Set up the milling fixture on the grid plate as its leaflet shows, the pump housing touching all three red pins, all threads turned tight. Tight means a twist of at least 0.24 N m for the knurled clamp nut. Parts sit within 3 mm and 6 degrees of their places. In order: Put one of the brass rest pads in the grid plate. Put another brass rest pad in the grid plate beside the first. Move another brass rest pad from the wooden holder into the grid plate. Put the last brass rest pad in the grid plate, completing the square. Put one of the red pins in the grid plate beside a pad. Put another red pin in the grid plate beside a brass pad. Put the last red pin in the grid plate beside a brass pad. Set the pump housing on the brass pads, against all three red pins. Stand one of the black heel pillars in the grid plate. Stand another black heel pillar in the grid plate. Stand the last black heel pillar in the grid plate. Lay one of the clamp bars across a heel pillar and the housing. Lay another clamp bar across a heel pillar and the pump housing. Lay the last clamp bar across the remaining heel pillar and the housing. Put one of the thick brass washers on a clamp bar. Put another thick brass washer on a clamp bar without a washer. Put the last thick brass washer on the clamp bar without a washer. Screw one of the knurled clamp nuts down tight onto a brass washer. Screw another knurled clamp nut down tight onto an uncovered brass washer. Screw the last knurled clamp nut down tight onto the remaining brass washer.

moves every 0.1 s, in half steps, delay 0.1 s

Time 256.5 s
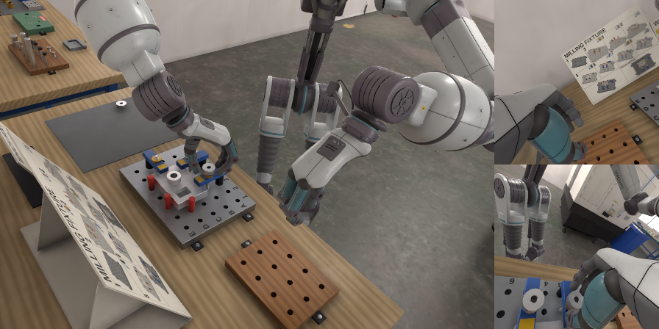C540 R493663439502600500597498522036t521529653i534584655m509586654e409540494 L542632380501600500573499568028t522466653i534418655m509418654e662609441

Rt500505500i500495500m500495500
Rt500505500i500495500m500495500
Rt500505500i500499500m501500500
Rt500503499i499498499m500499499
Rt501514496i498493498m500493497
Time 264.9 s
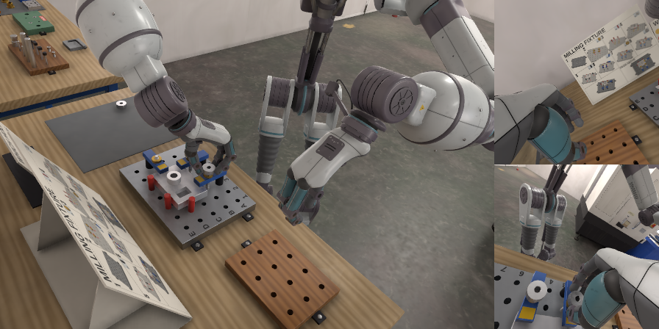C540 R493663439502600500592498539024t522536653i533580655m509580654e411541489 L542633380501600500574499568028t522466653i534418655m509418654e662609441

R500500500500540500500
R500500500500542500500t503523493i499489496m499488495
R500500500499542498500t506526492i498488496m499486495
R501500497499542498500t509529491i498487496m499484494
R501498497498544501500t511529490m499484493e493482526
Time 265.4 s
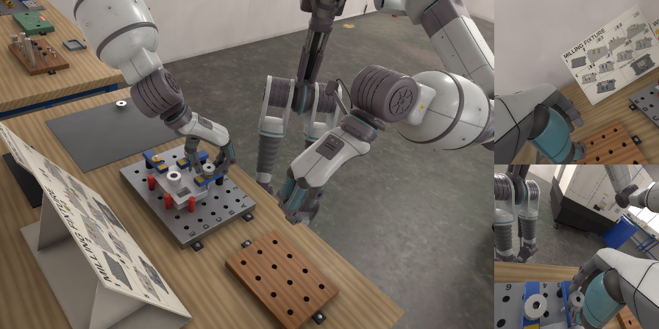C540 R493663439502600500600498508022t515536652i534577654m509581655e407541498 L542632381501600500574499568028t522466653i534418655m509418654e662609441

R501498497498544501500m499483493
R501500497500544500500t514529491
R502500499500544500500e512452497
R500498500498532501500t518529490
R500500500498516501500i496487495
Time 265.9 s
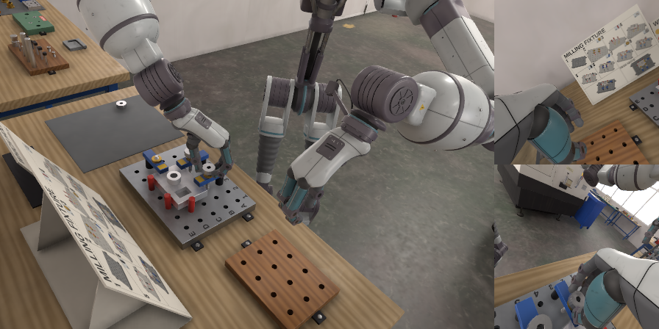C540 R493663439502600500595498469021t512537652i535577654m509580654e407534502 L542632380501600500573499568028t522466653i534418655m509418654e662609441

hold
Rt519529490i496485495m499487494
Rt516527492i497486496m499488495
Rt508512498i498494498m500494498
Rt500499500i500499500m501500500
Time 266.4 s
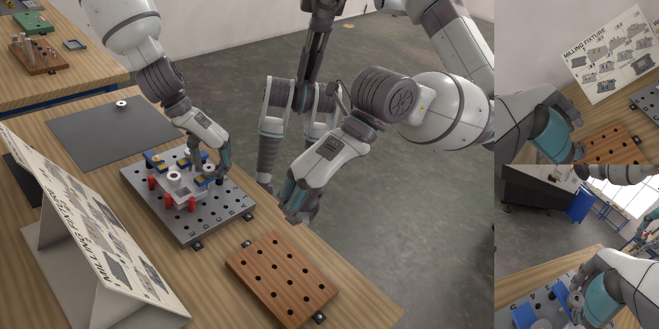C540 R493663439502600499593498464021t513537652i535579654m508579654e407532502 L542633380501600500574499568028t522466653i534418655m509418654e662609441

Ri500501500
Rt501500500m500501500
Rt501500500i500501500
Rt501499500i500502500m499502500
Rt503494500i500506499m500505499
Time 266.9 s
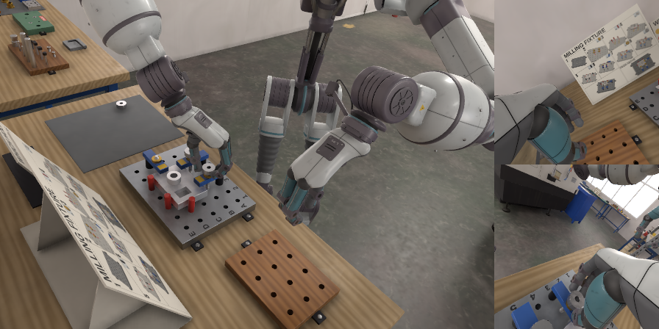C540 R493663439502600499593498463025t511535652i535580655m509581655e408531501 L542633380501600500574499568028t522466653i534418655m509418654e662609441

Rt507490501i499510500m500510500
Rt508492501i499508500m500510500
Rt506496501m500505501
hold
Rm500499500
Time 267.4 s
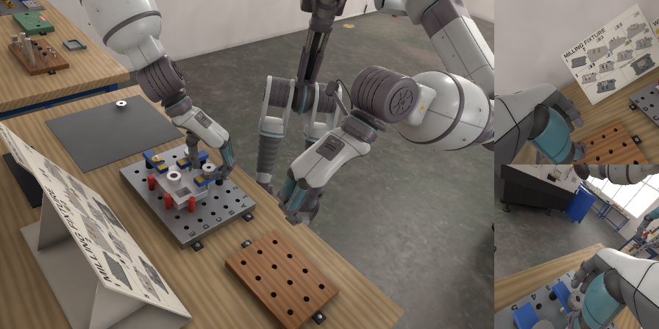C540 R493663439502600499593498463045t519526653i534590654m509592654e408531501 L542633380501600500574499568028t522466653i534418655m509418654e662609441

Rt501500500
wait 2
R500500500500464500500e484548512
R500498500500430500500
R496500500502412499500e504554467
R498498496502400499500
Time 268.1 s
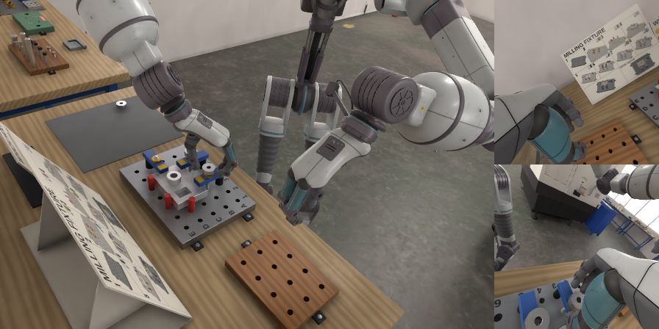C540 R493663440501600499600499495044t521525653i534590654m509591655e406539502 L542633381501600500573499568028t522466653i534418655m509418654e662610441

R504500494502412499500t500503500i500497500m500497500
R505502496503454501500t500505500i500496500m500495500
R502500499501486502500i500496500m500495500
R499498503500498500500t500504500i500496500m500495500
Rt500504500i500496500m500495500
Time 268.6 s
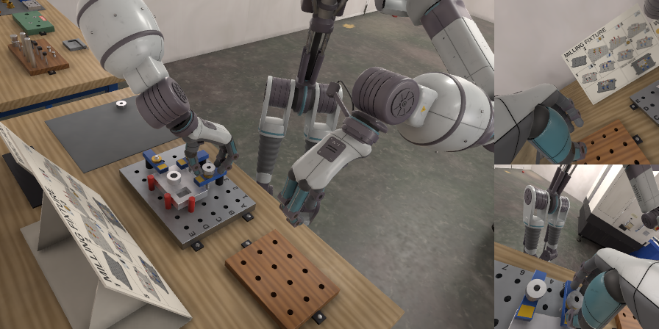C540 R493663439502600500590498543035t521530653i534586654m509586655e411542489 L543633380501600500573499568028t522466653i534418655m509418654e662609441

Rt500504500i500496500m500495500
Rt500504500i500496500m500495500
Rt500499500i500496500m501500500
Ri500496500
Ri499496500
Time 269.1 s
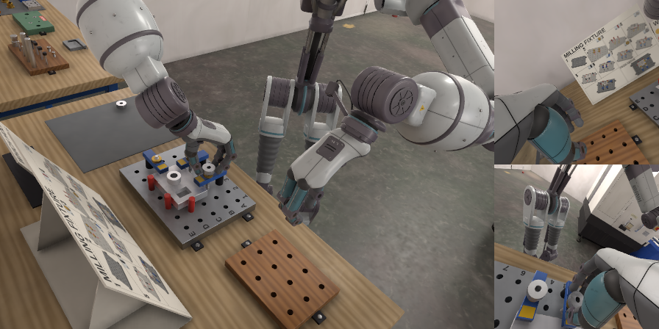C540 R493663439502600501590498543029t522532653i534580654m509582655e411542489 L542633380501600500574499568028t522466653i534418655m509418654e662609441

Rt500506499i499499500m499496499
Rt501514497i499495498m499492497
Rt501516496i499494498m499492497
Rt501517496i499492498m500491497
Rt501520495i499491498m500490497
Rt501521494i498490497m500489496
Rm499489496
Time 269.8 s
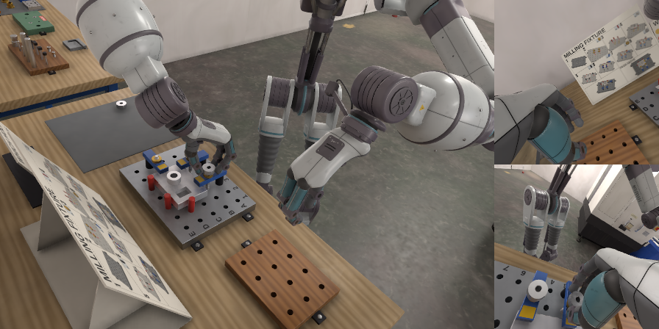C540 R493663439502600500590498543024t522534653i533578654m509580654e411542489 L542633380501600500574499568028t522466653i534418655m509418654e662609441

Ri498491497
hold
Rt502524492i499490496m499488495
Rt502522494i499490497m500489496
Rt502525492i498489496m500487495
R500500500500508500500t502528491i498488496m500486494
R500500500500524500500t501523493i498490497m499488495
R500498500500538500500
R500498500500542500500t503526492i498489497m499486495
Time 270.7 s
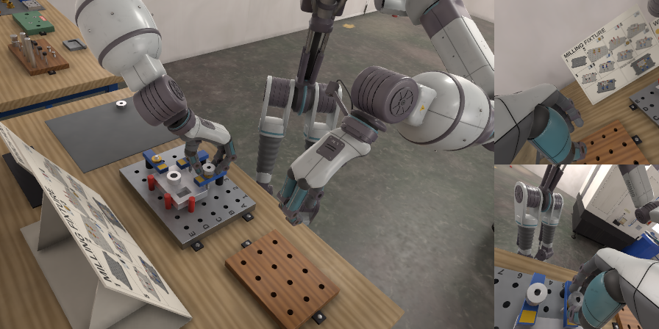C540 R493663439502600500595498532024t520535653i534578654m509581654e410542491 L542633380501600500574499568028t522466653i534418655m509418654e662609441

R502498499500542500500t506529490i498487496m499485494
R502498499500542500500e485490534
R502498499497536499500t510529491i497489496
R502498499497520499500m500484493
hold
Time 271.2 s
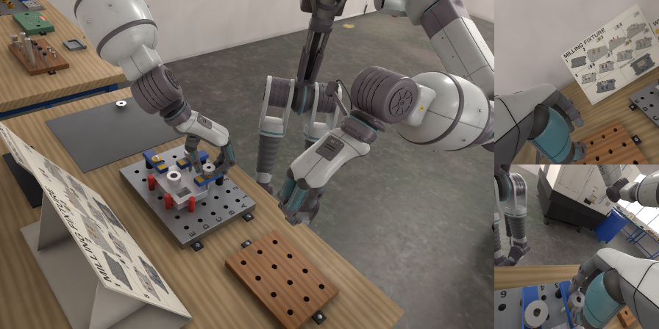C540 R493663440502600500600498498022t514536652i534576654m508581654e406541500 L542633380501600500574499568028t522466653i534418655m509418654e662610441

Rt513529490
hold
R501498497500510500500t514529490
R502498499500528500500
R502498499500542500500t515529490i497488496
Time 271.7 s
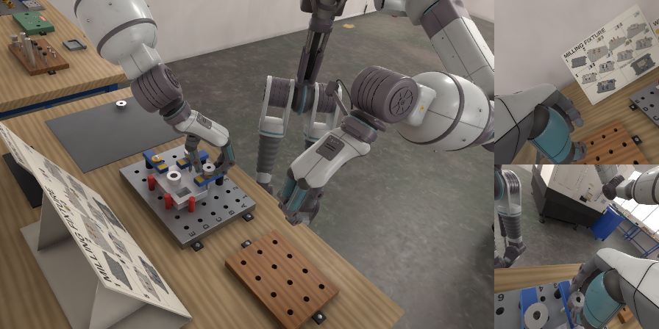C540 R493663440502600500600498493022t515536652i534576654m510581654e405541502 L542633380501600500574499568028t522466653i534418655m509418654e662610441

R502498499500548500500e508452503
R502498499500542500500t517530490m498483493
hold
R499498494498508501500
R497498495t509529490i498491497m498482493
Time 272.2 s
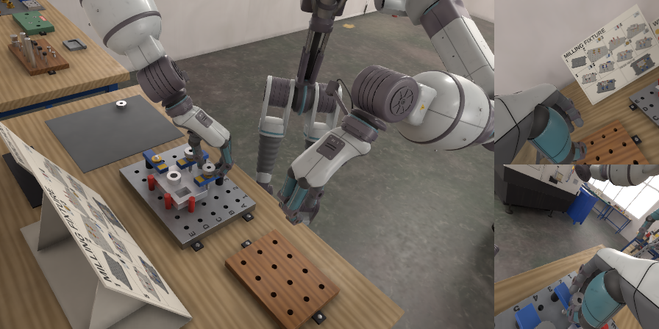C540 R494663440502600500593498464022t522536653i533574653m510582655e407533502 L542632381501600500574499568028t522466653i534418655m509418654e662610441

Rt504527491m498481492
Rt498512496i499496498m499489496
Rt497499500i500499500m501499500
Rt497497500i500501500m501500500
Rm501501500
Rt498499500i500501499
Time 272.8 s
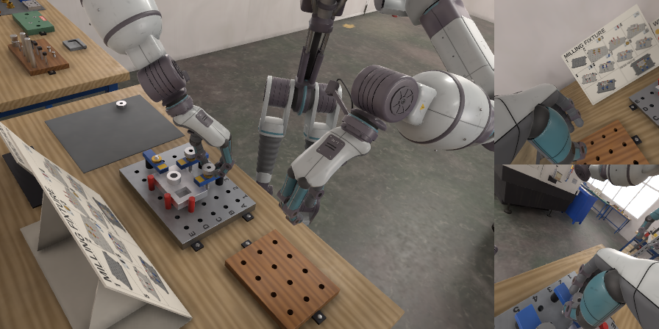C540 R494663440502600499593498463020t531538652i533575654m510583655e407532502 L542632380501600500574499568028t522466653i534418655m509418654e662609441

Rt498499500i500500499m500501499
Rt498496500i499503499m500504499
Rt494490501i499510501m499508500
Rt491488501i500514501
Rt493491501m499503500
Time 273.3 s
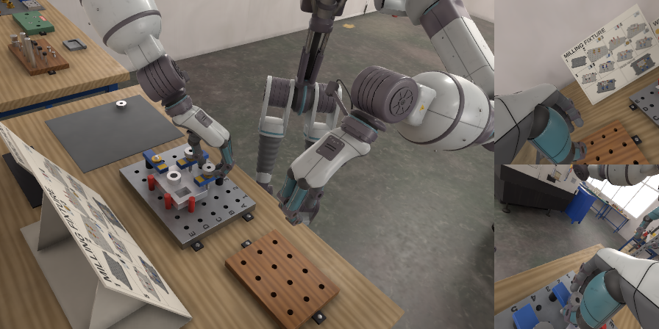C540 R494663439502600499593498463032t528532652i533581653m510588654e407532502 L542633380501600500574499568028t522466653i534418655m509418654e662610441

Rt497497500i501504500
Rt499501500m500499500
Ri500498500
Rt500501500
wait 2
R498476501i500501500m500501500
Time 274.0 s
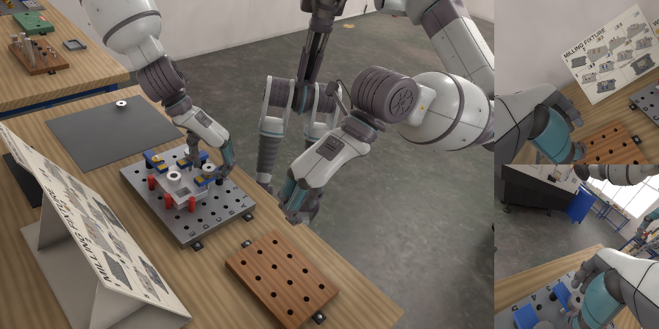C540 R493663440502600499593498463044t521525653i533590654m509590655e407532502 L542633380501600500574499568028t522466653i534418655m509418654e662610441

R494454505500498500500
R483454519500496500500
R469472537501494502500e469518582
R463482542500494500500e468530589
R458488542500494500500e475518581
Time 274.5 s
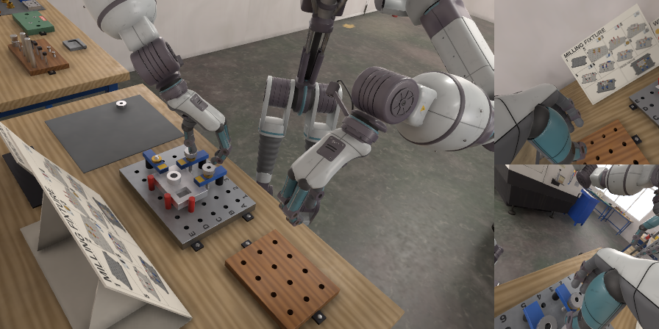C540 R489654445502600499594498466045t521526653i534591654m509591655e403531515 L542633380501600500574499568028t522466653i534418655m509418654e662610441

R460498546503494501500e487502560
R460500546503492501500e496480546 Le498496501
R458500547501492502500e502462537 Le499496498
R452508557503492501500e507454532
R445508560501490502500e509454536
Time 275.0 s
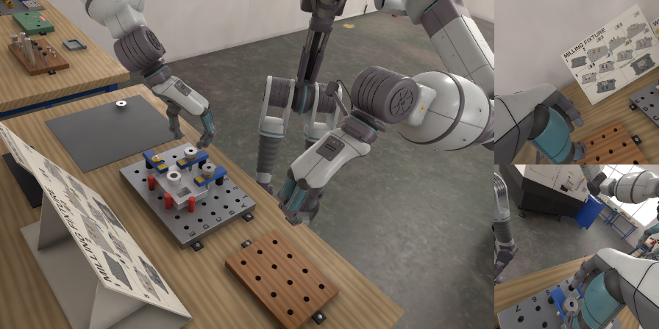C540 R478654458502600499596497473045t521526653i534591654m509591655e400531532 L542633380501600500573499568028t522466653i534418655m509418654e662609442

R438506565501488502500e507460546
R432508575503486501500e506466553
R427510582503486501500e509464551
R426512585501484502500e512464548
R426512585501484502500e514464542
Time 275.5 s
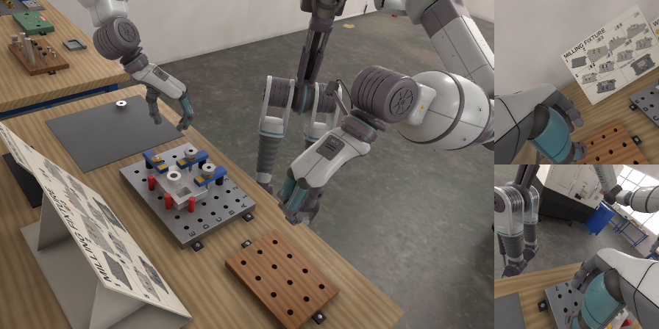C540 R463656475503600499599497483045t521526653i534591654m509591655e402521545 L542632380501600500574499568028t522466653i534418655m509418654e662609442

R425510583503484501500e513468536
R425510583504482503500e512472534
R425510583504482503500e509484547
R426512585503484501500
R425510583503484501500
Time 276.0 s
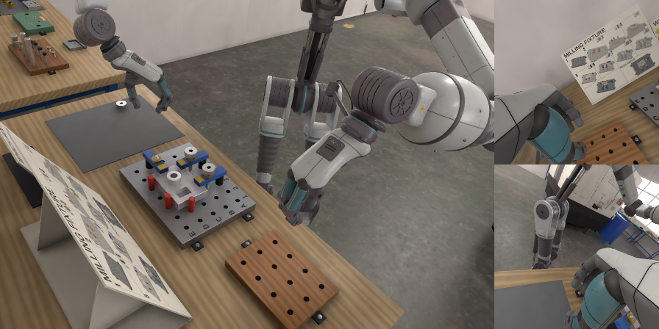C540 R442659500503600499600497500045t521526653i534591654m509591655e405514558 L542633380501600500574499568028t522466653i534418655m509418654e662609441

R423510584502484504500
R425514583502484504500
R427518582503486501500e503504534
R428526581503486501500e499518538
R432536575503486501500e495528536
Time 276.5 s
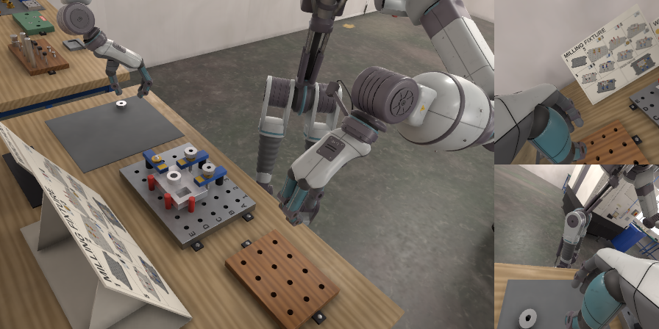C540 R423663522503600499599497514045t521526653i534591654m509591655e407512567 L542633380501600500573499568028t522466653i534418655m509418654e662609441

R444548563504488503500e491540522
R461552543502490504500
R479550521501492502500
R492538506501494502500
hold
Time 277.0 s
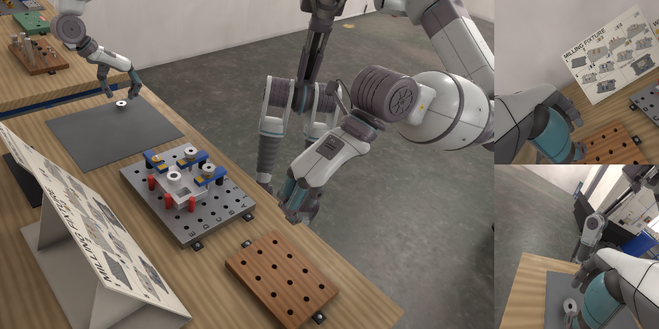C540 R413675534503600499597497523045t521526653i534591654m509591655e404522572 L542632380501600500573499568028t522466653i534418655m509418654e662610441

R498504501
hold
hold
R501512497503500501500
R503524492
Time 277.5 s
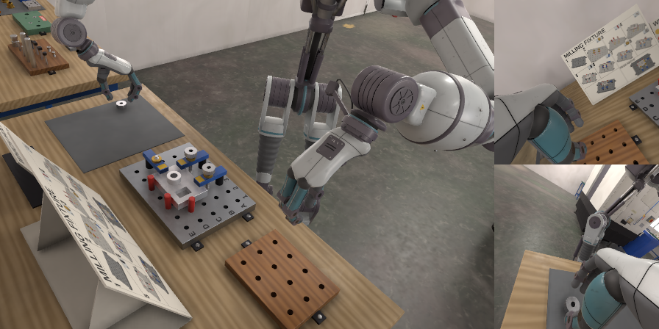C540 R413677534502600500597498524045t521526653i534591654m509591655e404524570 L542632380501600500574499568028t522466653i534418655m509418654e662610441

R501528493
R499524498
R501516502
R503510501
R500504500
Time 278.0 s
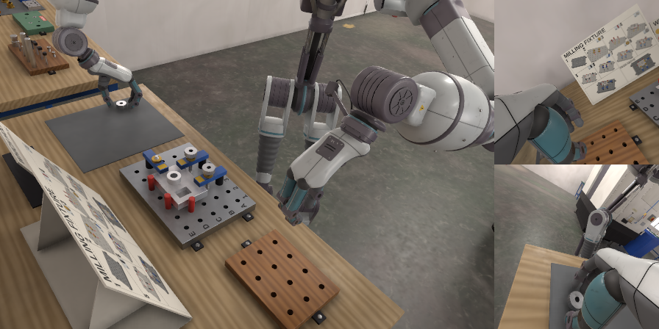C540 R413683533502600501597498524045t521526653i534591654m509591655e402529568 L542633380501600500574499568028t522466653i534418655m509418654e662610441

hold
Rt500501500m500498500
Rt500505500i500496500m500495500
Rm500495500
Rt500504500m500495500
Rt500504500i500496500m500494500
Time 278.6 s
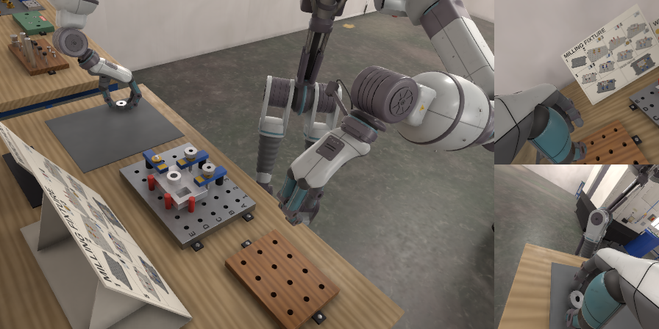C540 R413683533502600501597498524036t522530653i533587654m509586655e401529567 L542633380501600500574499568028t522466653i534418655m509418654e662610441

Rm500495500
Rt500504500i500496500m500494499
Rt500504500i500496500m500500499
Rt500499500
Ri500496501m500501500
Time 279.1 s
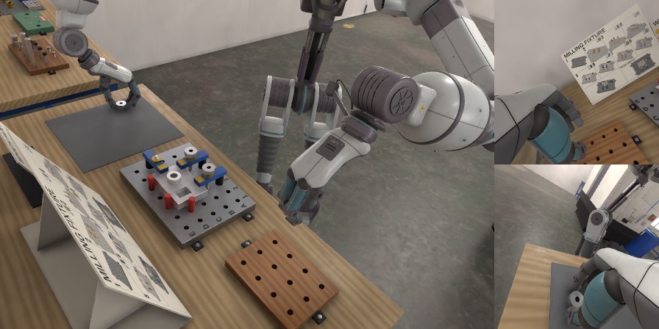C540 R413683533502600501597498524028t522533653i534582654m509582655e401529567 L542633380501600500574499568028t522466653i534418655m509418654e662610441

Rt500501500i500501500
Rt500508498i500499499m500497499
Rt501513497i499496498m500495498
Rt500508499i500497500m500496499
Rt500507499i499496500m500496499
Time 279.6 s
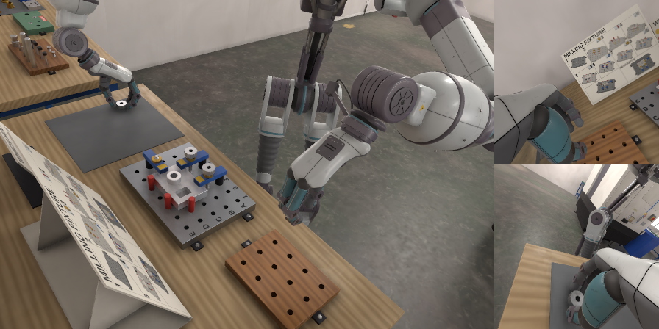C540 R413683533502600501597498524026t522535653i534581654m509582654e401529567 L542633380501600500574499568028t522466653i534418655m509418654e662610441

Rt500509498i499496499m500495498
Rt501510497i499495498
Rt501512497i500494498m500493498
hold
R500496500t501512497
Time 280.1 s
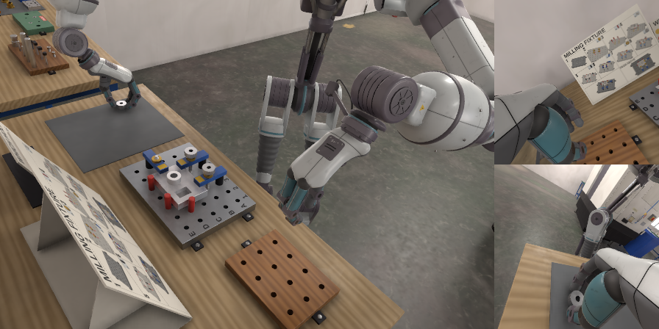C540 R413683533502600501597498524025t521535653i534580654m509582654e401529567 L542633380501600500574499568028t522466653i534418655m509418654e662610441

R503480496t501513497i499494499m499493498
R506460490
R519448466500502500500
R532446442t501514496i499493498m500492497
R543454424t502516496i498492498
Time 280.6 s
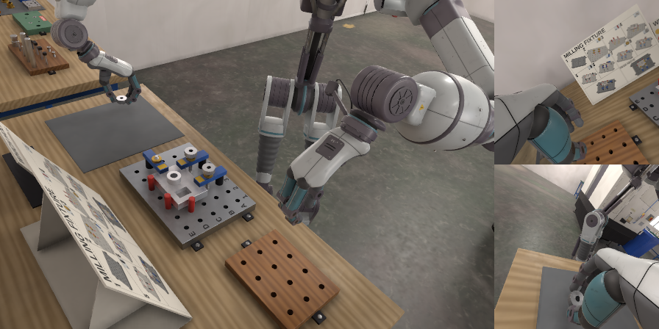C540 R416675528502600501597498523025t521536653i534580655m508581654e403524570 L542632380501600500574499568028t522466653i534418655m509418654e662610441

R547464413500502500500
R548472410
R548476410499504498500i499492498
R549478409
R549476409
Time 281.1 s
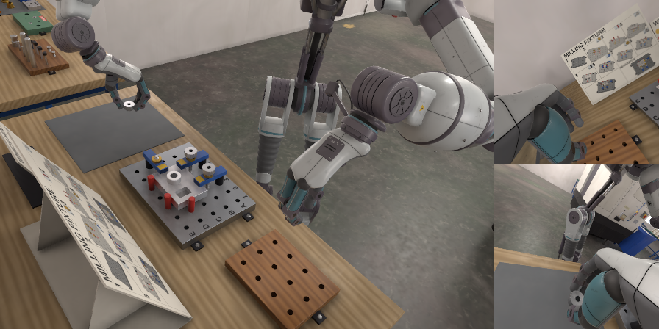C540 R428666505501600501598499521024t522536653i534580655m509581654e402526566 L542633380501600500573499568028t522466653i534418655m509418654e662610441

R549476409499502498500
R549476409499504498500
R549476409
R549476409498502501500
R549476409498504501500
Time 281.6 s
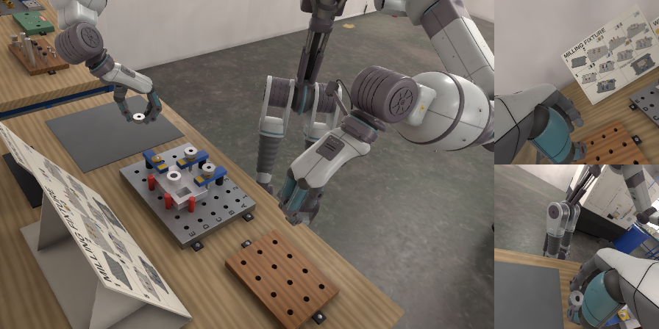C540 R441659480502600501598498519024t522536653i534580655m509581654e398537558 L542633380501600500573499568028t522466653i534418655m509418654e662610441

R549478409
R548480410499502498500
R548486412499502498500
R544498421
R536512436498502501500
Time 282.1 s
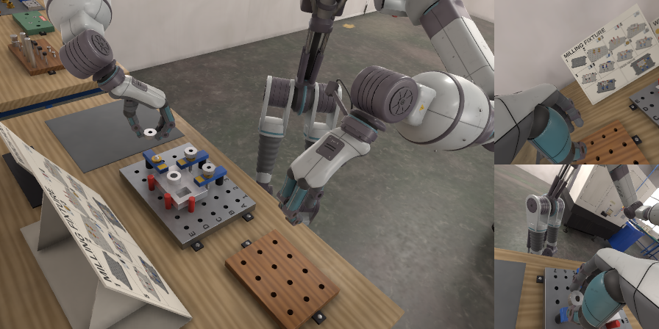C540 R454654456502600501599498517024t522536653i534580655m509581654e396556546 L542633380501600500573499568028t522466653i534418655m509418654e662610441

R523524460498502501500
R511530481
R503520496
hold
hold
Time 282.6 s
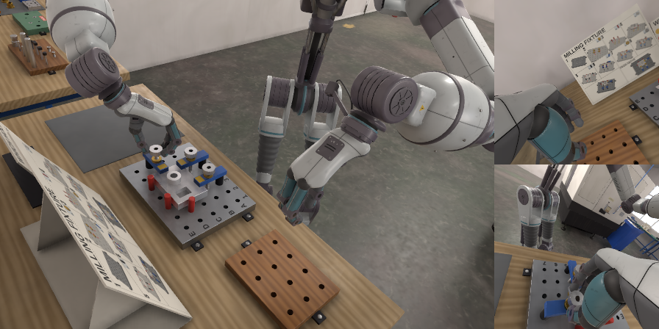C540 R458660448502600501599498516024t522536653i534580655m509581654e396568537 L542633380501600500574499568028t522466653i534418655m509418654e662610441

hold
R502504499
R504506498
R504508500
R503506501
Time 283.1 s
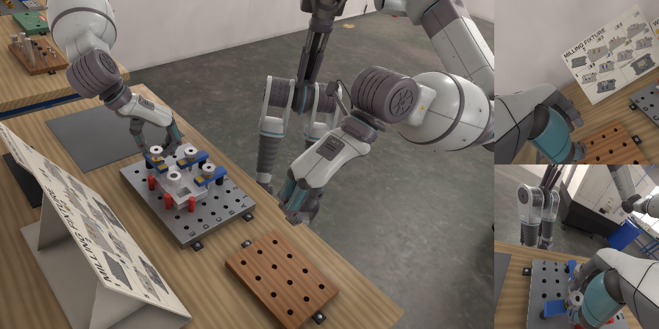C540 R459661448502600500599498516024t522536653i534580655m509581654e396568537 L542633380501600500573499568028t522466653i534418655m509418654e662610441

R500506500
R500506500
hold
hold
R501504502500546500500
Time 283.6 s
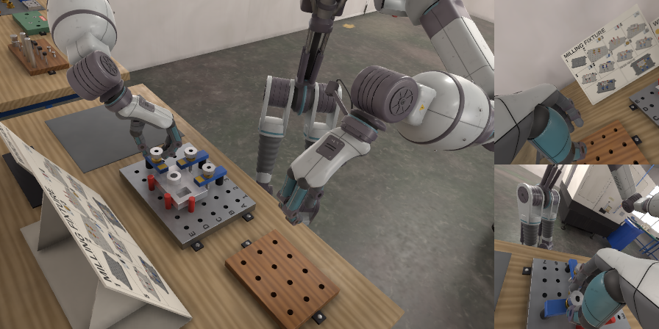C540 R459662448502600500599498516024t522536653i534580654m509581654e396569537 L542633380501600500574499568028t522466653i534418655m509418654e662610441

R501504502500590500500
R500502504497592499500
R498502505497578499500
R497502504497570499500t503515496
R502502499496550495500t502507499i499497499m500496499
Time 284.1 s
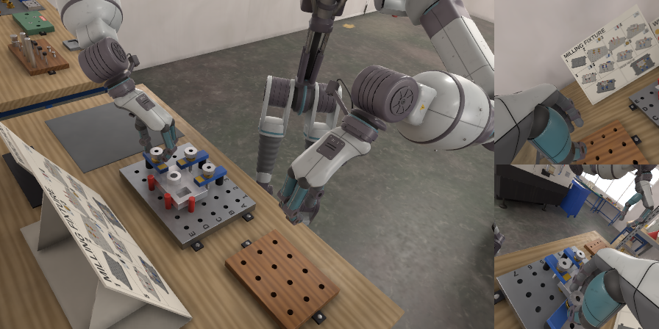C540 R459662449501600500587499450024t520536653i534580654m509581654e396553547 L542633381501600500573499568028t522466653i534418655m509418654e662610441

R508500494491522491500t500499500i500499500m500499500
R521500492492506493500i500501500m500501500
R537502498t500501499i500502500
R548504499t501504499i500503500m500502500
R548502488t503507499i500503500m500502500
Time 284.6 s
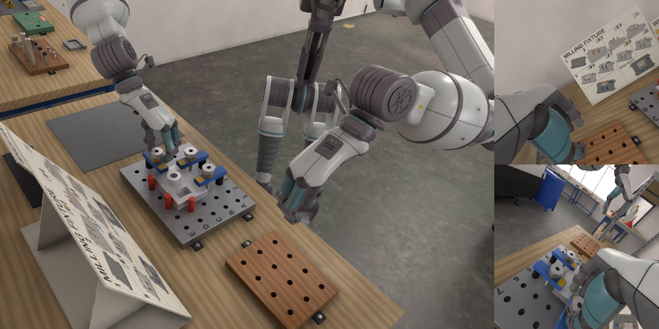C540 R463662449505600496577494437036t519524654i534581654m509581654e396548550 L542632381501600500574499568028t522466653i534418655m509418654e662610441

R538500473t501508499i500506500m500506500
R524500462t497506498i500508500m500508500
R501500457
R483500460499498498500t492500499
R467500469t490496500
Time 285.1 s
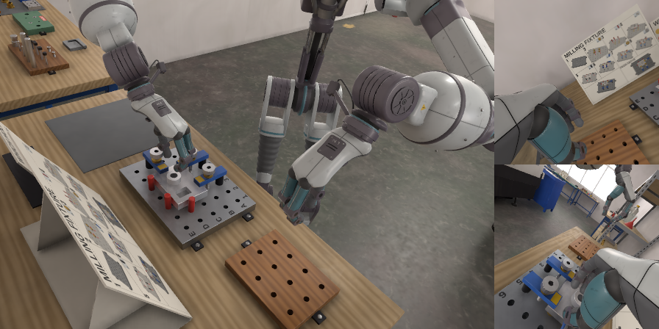C540 R470662442505600496577493437036t528533652i534589654m509590654e396556545 L543632380501600500573499568028t522466653i534418655m509418654e662610441

R457504485t489491501
R456506506t491487501
R463506525t496484502
R480504536t500486502
R498500541t503491502
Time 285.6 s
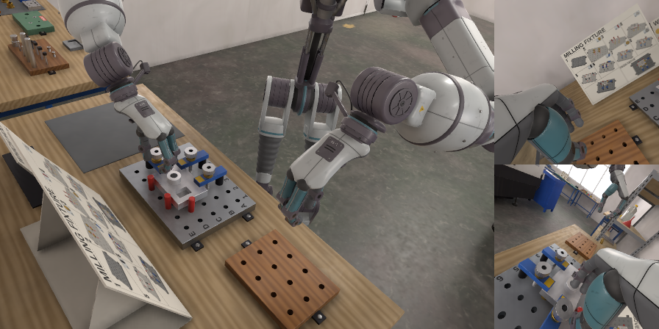C540 R461663441506600496578493437044t515525652i534590654m509590654e396554546 L542633380501600500574499568028t522466653i534418655m509418654e662610441

R515498535t504497501
R527500524t505502500
R536502509t504506500
R537500493t504508500
R531500476t502510499
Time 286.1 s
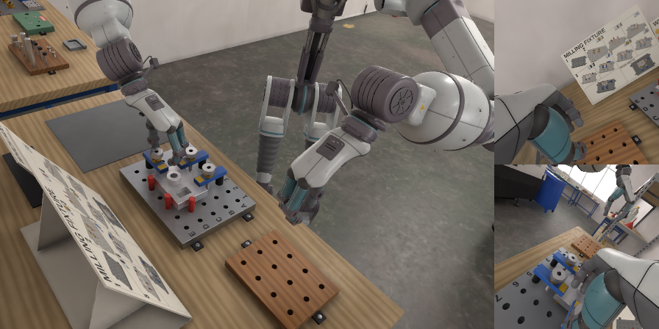C540 R466663448505600496578493437052t521517654i534590654m509590654e396549549 L542633380501600500574499568028t522466653i534418655m509418654e662610441

R520500464t500512499
R503500456t496513498
R485498456t492511499
R468500467t489506499
R456502483t488498500
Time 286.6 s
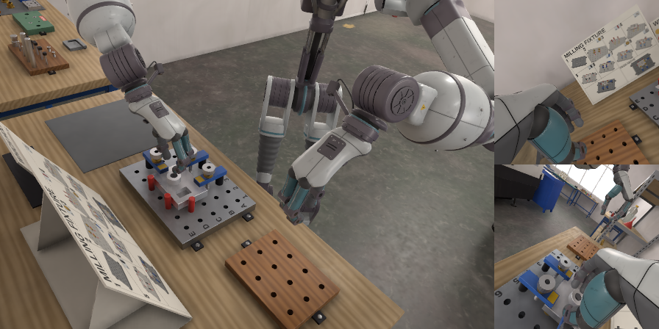C540 R469662440506600496577493437034t528536652i534590654m509590654e396557545 L543632380501600500573499568028t522466653i534418655m509418654e662610441

R455504504t491492501
R464504522t495488502
R479502535t499485502
R496502542t503487502
R516500537t506491501
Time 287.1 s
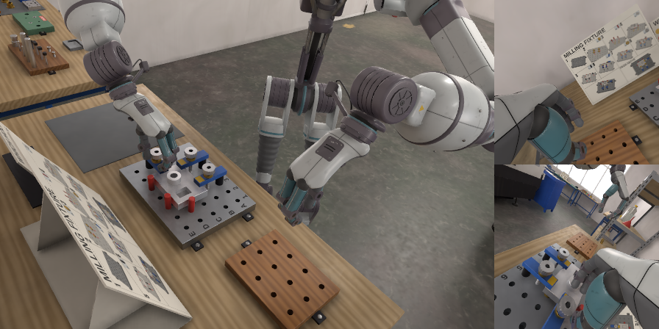C540 R460663442506600496578493437040t513530652i534590654m509590654e396552547 L542633380501600500574499568028t522466653i534418655m509418654e662610441

R531500527t508496501
R536500509t507501500
R537500493t506504500
R531500476t504507500
R520500464t501509500
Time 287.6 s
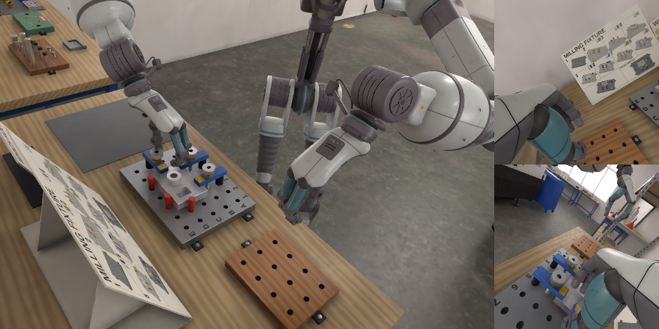C540 R468663447506600496577493437053t524517654i534590654m509590654e396550548 L542632380501600500574499568028t522466653i534418655m509418654e662610441

R502500459t497510499
R484500457t493510499
R466500467t491506499
R455500480
R453504500t486492501
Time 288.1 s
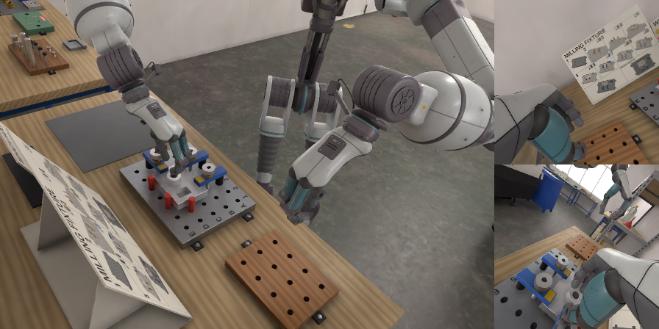C540 R467662439506600496577493437031t529538651i534590654m509590654e396557544 L543632380501600500573499568028t522466653i534418655m509418654e662609441

R459506522t489486502
R475506536t494482503
R494504543t500484502
R516500537t504490501
R528500526t506495501
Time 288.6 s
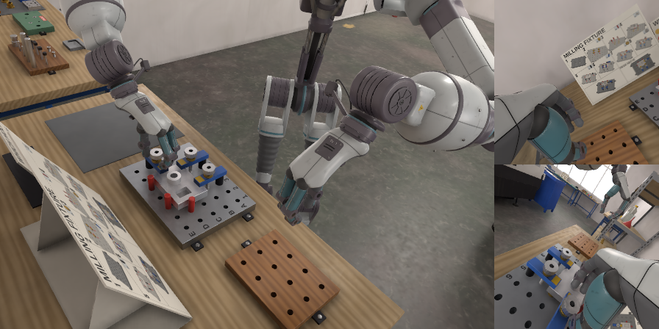C540 R461663446506600495578493437048t514522653i534590654m509590654e396550547 L542633380501600500574499568028t522466653i534418655m509418654e662610441

R535500508t506499500
R536500491t506504500
R529500477t504507500
R521500465t502511500
R502500459t497514499
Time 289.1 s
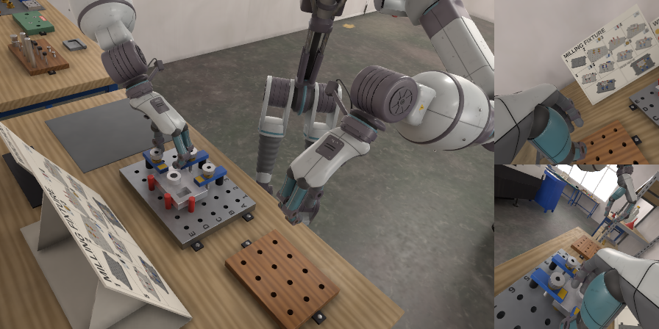C540 R469663446506600496577493437055t527514654i534590654m509590654e396552546 L542632381501600500574499568028t522466653i534418655m509418654e662610441

R485500456t493515499
R468500467t490510499
R454500478t488504499
R453504499t485495500
R461506521t489489501
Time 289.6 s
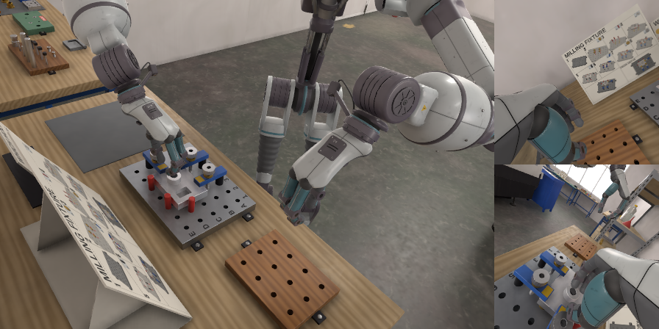C540 R465662438506600496577493437029t524540651i534590654m509590654e396557544 L543633380501600500573499568028t522466653i534418655m509418654e662609441

R475506536t493484502
R494504543t499484502
R505500533t504488501
Rt507494501
R501500502t507498501
